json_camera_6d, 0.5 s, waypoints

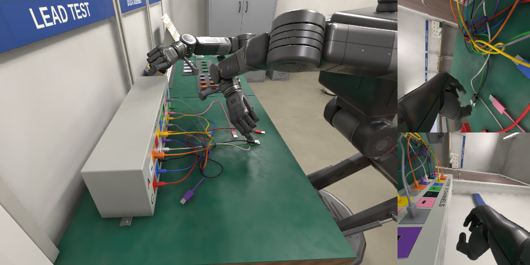R -180 -204 727, -82 57 -6, 20 20 -96, 6, tips 17 32 106, 18 62 108, 6 43 74, -10 40 66, -21 39 59. L 167 2 678, 61 71 35, 18 -55 81, 16, tips 15 -24 125, 15 -68 126, 7 -43 74, -10 -41 66, -22 -40 59. Base. Camera 431, -2 -83 -56
{"right": {"position": [-0.180, -0.204, 0.727], "rotation": [0.535, 0.799, 0.276, 0.204, 0.195, -0.959], "gripper": 0.006, "thumb": [0.017, 0.032, 0.106], "index": [0.018, 0.062, 0.108], "middle": [0.006, 0.043, 0.074], "ring": [-0.010, 0.040, 0.066], "little": [-0.021, 0.039, 0.059]}, "left": {"position": [0.167, 0.002, 0.678], "rotation": [-0.776, 0.430, 0.462, 0.180, -0.552, 0.814], "gripper": 0.016, "thumb": [0.015, -0.024, 0.125], "index": [0.015, -0.068, 0.126], "middle": [0.007, -0.043, 0.074], "ring": [-0.010, -0.041, 0.066], "little": [-0.022, -0.040, 0.059]}, "base": [0.000, 0.000, 0.000]}

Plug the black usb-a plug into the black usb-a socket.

{"right": {"position": [-0.180, -0.204, 0.727], "rotation": [0.536, 0.798, 0.275, 0.204, 0.194, -0.960], "gripper": 0.006, "thumb": [0.017, 0.031, 0.107], "index": [0.018, 0.062, 0.108], "middle": [0.006, 0.043, 0.073], "ring": [-0.010, 0.040, 0.066], "little": [-0.021, 0.039, 0.059]}, "left": {"position": [0.168, 0.007, 0.681], "rotation": [-0.776, 0.430, 0.462, 0.180, -0.551, 0.815], "gripper": 0.007, "thumb": [0.015, -0.027, 0.125], "index": [0.015, -0.067, 0.126], "middle": [0.007, -0.044, 0.074], "ring": [-0.010, -0.040, 0.066], "little": [-0.021, -0.039, 0.059]}, "base": [0.000, 0.000, 0.000]}
